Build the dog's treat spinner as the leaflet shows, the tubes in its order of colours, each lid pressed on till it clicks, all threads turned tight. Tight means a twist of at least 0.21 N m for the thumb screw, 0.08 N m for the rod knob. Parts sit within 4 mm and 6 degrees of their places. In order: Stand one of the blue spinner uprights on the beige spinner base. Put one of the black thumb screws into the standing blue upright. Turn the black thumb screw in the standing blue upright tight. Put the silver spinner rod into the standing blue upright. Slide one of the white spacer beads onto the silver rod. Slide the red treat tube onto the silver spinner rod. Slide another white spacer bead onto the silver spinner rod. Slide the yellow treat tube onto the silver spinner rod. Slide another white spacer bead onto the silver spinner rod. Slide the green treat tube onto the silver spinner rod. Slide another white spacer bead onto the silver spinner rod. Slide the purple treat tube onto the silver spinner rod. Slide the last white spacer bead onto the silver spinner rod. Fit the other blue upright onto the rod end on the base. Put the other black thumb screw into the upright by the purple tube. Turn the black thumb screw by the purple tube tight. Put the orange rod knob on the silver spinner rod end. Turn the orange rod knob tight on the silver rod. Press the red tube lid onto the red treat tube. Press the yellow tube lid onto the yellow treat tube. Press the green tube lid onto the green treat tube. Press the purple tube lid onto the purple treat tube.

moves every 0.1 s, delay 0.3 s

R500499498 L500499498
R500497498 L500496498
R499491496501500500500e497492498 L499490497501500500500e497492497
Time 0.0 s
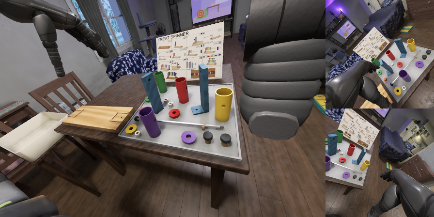C536 R516506271500600500561500579096t515488623i521606624m504606625r487607622l472604602e566487218 L448508327500600500439500421096t515512623i521394624m504394625r487393622l472396602e383513283 E539520

R498483495e497485497 L498483496e495483493
R497476495501500499500e496478496 L498476494501500499500e493474491
R498473496e495477498 L498473495e494468490
R500469498e494476498 L499468498e496464490
R501472499e496478498 L500472499e496466491
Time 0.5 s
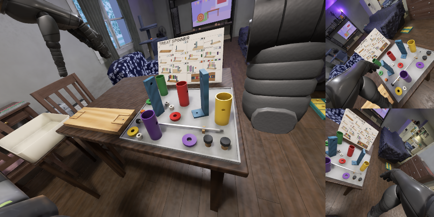C535 R517506272500600501561499579096t515488623i521606624m504606625r487607622l472604602e567489219 L450509329500600501439501421096t515512623i521394624m504394625r487393622l472396602e384515285 E539520

R501476499501500500500e497479498 L501475499501500500500e496469493
R501478499e498480498 L501477499e495471493
R500477499e497480498 L501476499e496470493
R500478499e497480498 L500478499e496472494
R501478499e497480498 L500478499e496472495
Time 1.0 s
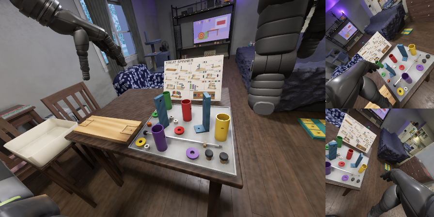C532 R524510281501600501562498578096t515488623i521606624m504606625r487607622l472604602e572495226 L458513339501600501438501422096t515512623i521394624m504394625r487393622l472396602e390516291 E539520

R501478499e497480498 L501478499e496472495
R501476499e496480498 L501475499500500500500e498470494
R501478499e496481499 L501477500e498472495
R502478500500500500500e496482499 L501478500e498473496
R502479500499500501500e496481499 L502479500e498473496
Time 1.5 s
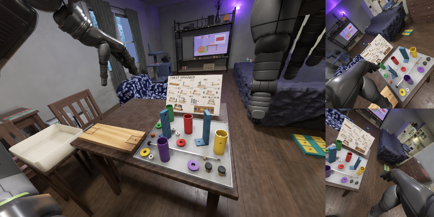C528 R531515289501600501563498578096t515488623i521606624m504606625r487607622l472604602e577501232 L465518347501600501437501423096t515512623i521394624m504394625r487393622l472396602e395517296 E539520

R501478500e496481499 L502478500500500500500e499472496
R501480500e497482499 L502479500e499474497
R502482500e498483499 L502481500e499476498
R503486501e499484499 L502486501500500500500e497479499
R503492501e500490500 L502492501499500501500e498486501
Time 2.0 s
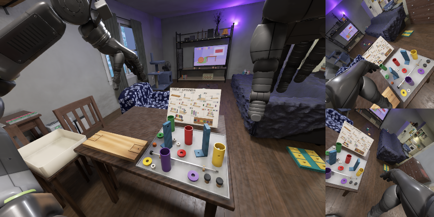C525 R537518295500600500563500577096t515488623i521606624m504606625r487607622l472604602e581505237 L471521354501600501436501423096t515512623i521394624m504394625r487393622l472396602e400516301 E539520

L502497501
hold
R501499500
hold
R500498498500500500500
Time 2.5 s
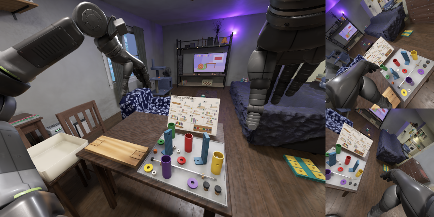C524 R541522300500600500563500577096t515488623i521606624m504606625r487607622l472604602e584508240 L475525359500600500436499423096t515512623i521394624m504394625r487393622l472396602e403515305 E539520

hold
hold
R501499499
hold
hold
hold
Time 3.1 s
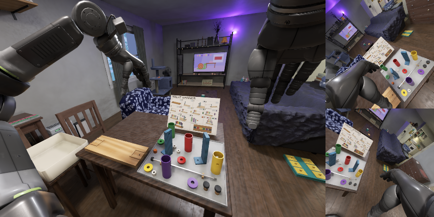C524 R541522300500600500563500577096t515488623i521606624m504606625r487607622l472604602e584508240 L475525359500600500436500423096t515512623i521394624m504394625r487393622l472396602e403515304 E539520

hold
L501497498
hold
hold
L501499498
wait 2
L501499499
L502501499500501499500
L503506500499503497500e495505499
L503513500498506495500e492507498
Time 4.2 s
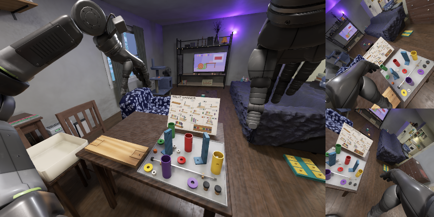C524 R541522300500600500563500577096t515488623i521606624m504606625r487607622l472604602e584508240 L475524358500600500436500423096t515512623i521394624m504394625r487393622l472396602e403515304 E539520

L505518500496509492500e489511497
L507522499496511489500e487515498
L509525499495511486500e486518498
L511527499495511484500e485520498
L513527499495510481500e486522499
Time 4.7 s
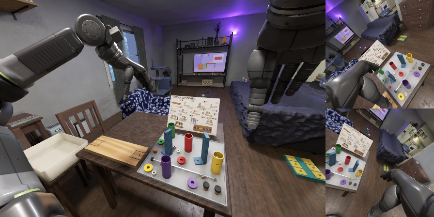C524 R541522300500600500563500577096t515488623i521606624m504606625r487607622l472604602e584508240 L477530359508600496429503429096t515512623i521394624m504394625r487393622l472396602e400518304 E539520

L515525499495509480500e487523499
L515523499495507480500e489523500
L515520499496505481500e491521501
L514516500497502483500e492519501
L512514500497501486500e494516502
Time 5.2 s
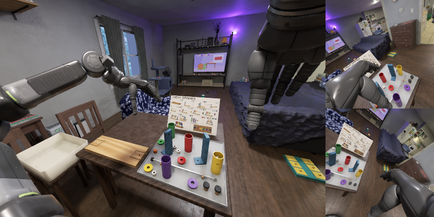C524 R541522300500600500563500577096t515488623i521606624m504606625r487607622l472604602e584508240 L484543358535592484421520442096t515512623i521394624m504394625r487393622l472396602e394527303 E539520

L509511500497500490500e496513502
L506506500498500493500e498507501
L504503499e499505501
hold
hold
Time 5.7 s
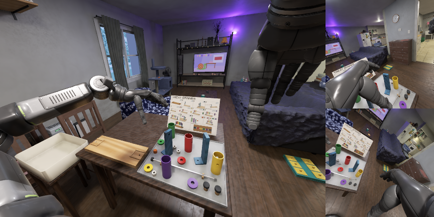C524 R541522300500600500563500577096t515488623i521606624m504606625r487607622l472604602e584508240 L490550358556580478426535442096t515512623i521394624m504394625r487393622l472396602e390535303 E539520

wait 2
L500501500500501500500
L500505501500504500500
L500512502500509501500e503523516
L500520503500514501500e506534523
L500526503500517501500e510541527
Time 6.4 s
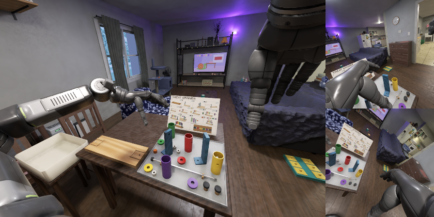C524 R541522300500600500563500577096t515488623i521606624m504606625r487607622l472604602e584508240 L491551358557579477427537443096t515512623i521394624m504394625r487393622l472396602e390537304 E539520

L502530502500519500500e514544528
L503530500500519500500
L504527498500517500500
L503520497500513500500
L503512498500508500500
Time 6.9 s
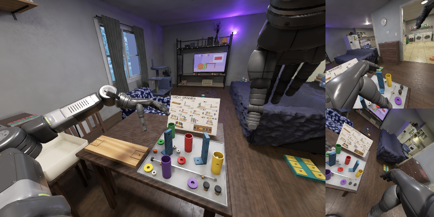C524 R541522300500600500563500577096t515488623i521606624m504606625r487607622l472604602e584508240 L490562359550579464415536461096t515512623i521394624m504394625r487393622l472396602e394553314 E539520

hold
L500500499500501500500
hold
hold
hold
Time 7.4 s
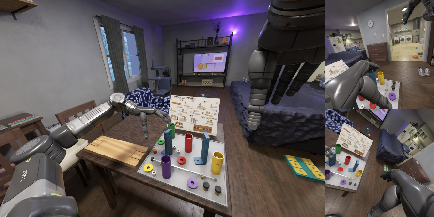C524 R541522300500600500563500577096t515488623i521606624m504606625r487607622l472604602e584508239 L491571358543579455410536478096t515512623i521394624m504394625r487393622l472396602e400565321 E539520

Lm500502500
Li498500500m500519499r500511501l500502501
Li496500500m500544485r500542494l502524507
Li495500500m501555462r502563467l506554496
Lm502540456r503550448l507561468
Li498500500l505538455
Lm501504488l501511465
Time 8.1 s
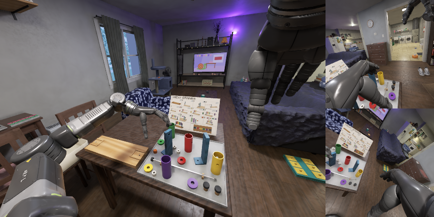C524 R541522300500600500563500577096t515488623i521606624m504606625r487607622l472604602e584508240 L491571358543578455409536478091t515512623i519394624m504417622r487410622l472403606e400565321 E539520

Lm501501494l500500486
Li500501500m500500495r500500495l500499494
L505499501500497501500t500494501i500506501
L512501506500493502500t500489501i500511501
L520503511499488504500t500488501i500514501
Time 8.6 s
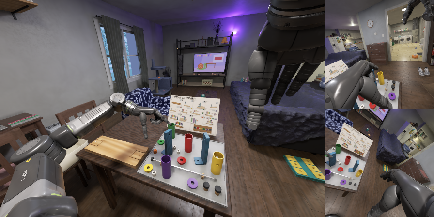C524 R541522300500600500563500577096t515488623i521606624m504606625r487607622l472604602e584508240 L491571358543579455409536478072t515512623i515395624m506456578r490460571l478462563e400565321 E539520

L525505515498484506500t500488500i500507500
L529506518498481507500t500494500i500505500
L530506519499480508500t500498500i500503500
L530506518499480507500t500499500
L530505518499480507500
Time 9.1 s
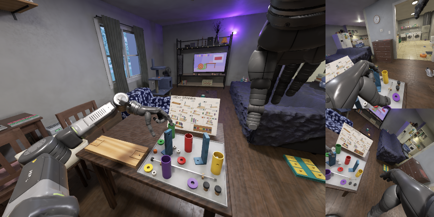C524 R541522300500600500563500577096t515488623i521606624m504606625r487607622l472604602e584508240 L497573363544580460412531465051t515499624i516409625m506456574r490460566l478461560e403568324 E539520

L530506518499480507500
L530506518499480508500
L530507517499480508500
L531506516499480507500t500499500
L531507514499481507500
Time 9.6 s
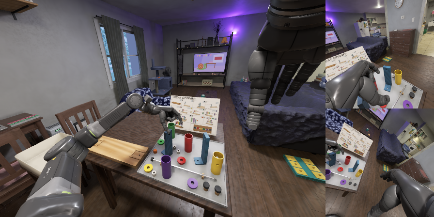C524 R541522300500600500563500577096t515488623i521606624m504606625r487607622l472604602e584508240 L512577373545585472425519437046t515496624i516412625m506456574r490460566l478461560e413573331 E539520

L531508512499481507500
L532509509499480508500
L531509506499480508500
L532510503500480508500
L533511500500480507500
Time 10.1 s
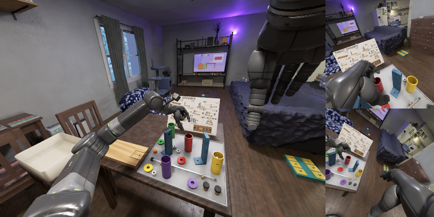C524 R541522300500600500563500577096t515488623i521606624m504606625r487607622l472604602e584508239 L527581381542590484448509415046t515495624i516412625m506456574r490460566l478461560e430575339 E539520

L534512496499480507500
L534513494499480508500
L531512493499483507500e546495501
L526510494499486506500e538494499
L517506496500490504500
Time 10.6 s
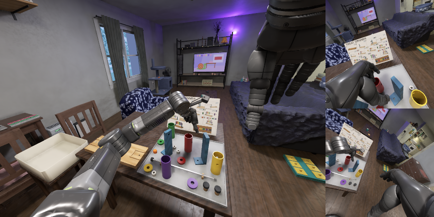C524 R541522300500600500563500577096t515488623i521606624m504606625r487607622l472604602e584508239 L542587384534594495478503402045t515495624i516412625m506456574r490460566l478461560e451575343 E539520

hold
L501499498
hold
hold
hold
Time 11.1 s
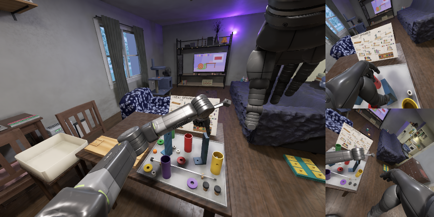C524 R540522300500600500563500577096t515488623i521606624m504606625r487607622l472604602e583508240 L553592382526597500499500400045t515495624i516412625m506456574r490460566l478461560e467573343 E539520

hold
hold
hold
hold
Le506510498
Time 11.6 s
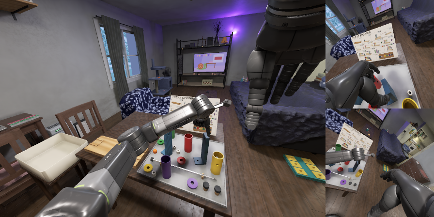C524 R541522300500600500563500577096t515488623i521606624m504606625r487607622l472604602e583508240 L553591382526597500499500400045t515495624i516412625m506456574r490460566l478461560e467573343 E539520

Le511519495
Le514524493
Le514522492
L501499498500500500500e515522491
L501499498e515519491
Le510512494
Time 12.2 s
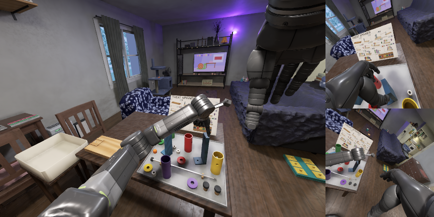C524 R541522300500600500563500577096t515488623i521606624m504606625r487607622l472604602e583508240 L553591382526597500499500400045t515495624i516412625m506456574r490460566l478461560e470579341 E539520

hold
hold
L500515499
L500531499
L500536499
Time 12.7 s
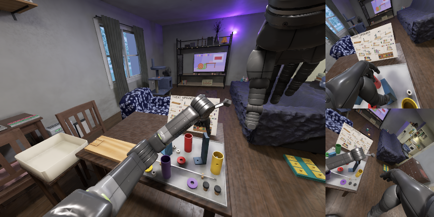C524 R540522300500600500563500577096t515488623i521606624m504606625r487607622l472604602e583508240 L553591382526597500499500400045t515495624i516412625m506456574r490460566l478461560e475586338 E539520

L501525499
L501512499500500500500
hold
hold
Lt500497500i500504500
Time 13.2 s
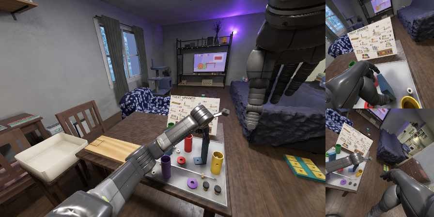C524 R540522300500600500563500577096t515488623i521606624m504606625r487607622l472604602e583508240 L553603382526597500499500400045t515495624i516412625m506456574r490460566l478461560e473593336 E539520

Lt500492500i500509500
L500499499t500488500i500513500
Lt500489500i500512500
Lt500490500i500506500
Lt500499500
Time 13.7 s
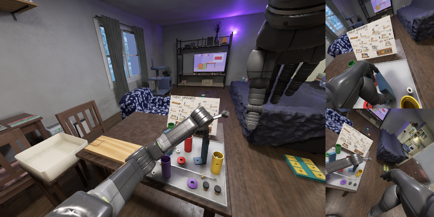C524 R540522300500600500563500577096t515488623i521606624m504606625r487607622l472604602e583508240 L553604382526597500499500400037t515490624i516419625m506456574r490460566l478461560e472593336 E539520

Lt501491499i501511498m500500498r500499498l501499498
Lt501483497i502520496m500500497r500500497
Lt501479496i502520495m500500497r500500497l501500497
Lt501477496i502522495m500500497r500500497l500500497
Lm500500497r500500497
Lm501500497r500500497l500500498
Lt501477495m501500497r500500497l501499498
hold
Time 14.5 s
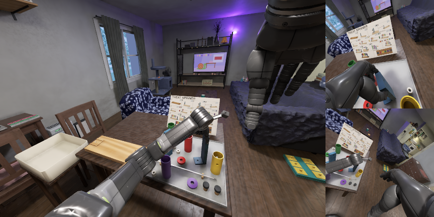C524 R540522300500600500563500577096t515488623i521606624m504606625r487607622l472604602e583508240 L553605382526597500499500400029t515485624i515425625m506456570r490460563l479461557e472593336 E539520

L500492498m500500497r500499497l500499498
L500480498
L501464499m500500497l500500498
L500452499
L500444499m500499498r499499499l500499499
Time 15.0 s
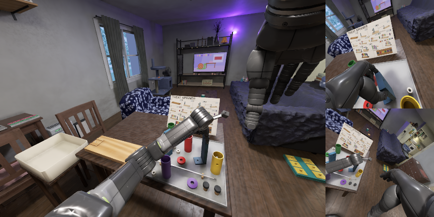C524 R540522300500600500563500577096t515488623i521606624m504606625r487607622l472604602e583508240 L553604382526597500499500400028t515484624i515425625m507456566r491460559l479459553e472593336 E539520

L500443498e513465507
L501443498e514462506
L500443499r500499499
L500444499
L500444499
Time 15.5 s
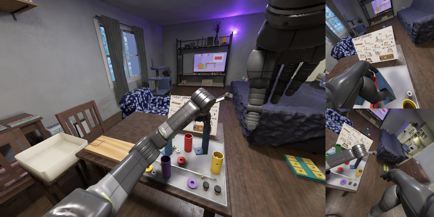C524 R540522300500600500563500577096t515488623i521606624m504606625r487607622l472604602e583508240 L553582382526597500499500400029t515484624i515425625m507455563r490459557l478459551e478581339 E539520

L500448498
L500455498
L500470498
L500485498
hold
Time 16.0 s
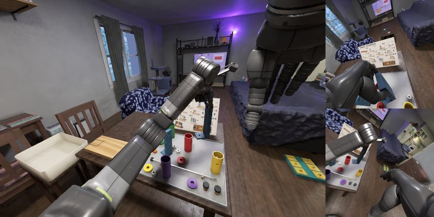C524 R540522300500600500563500577096t515488623i521606624m504606625r487607622l472604602e583508240 L553556382526597499499500400029t515484624i515425625m507455562r490458556l478458551e485562339 E539520

hold
L500498499
hold
hold
B499505500
